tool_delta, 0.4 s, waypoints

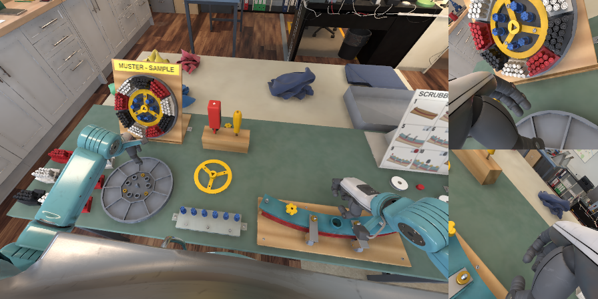R 324 521 182, 0 100 0, -4 0 100, 13, tips 17 27 106, 17 67 108, 7 44 74. L -307 552 362, 12 99 -4, 46 -9 -88, 44, tips 15 -17 124, 24 -76 125, 6 -76 125. Base. Camera 650, 0 82 58, 100 0 0

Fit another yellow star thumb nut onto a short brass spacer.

R500500500500500500501t500500500i500500500m500500499 L436388494503508444501t500500500i500500500m500500500 B500500500
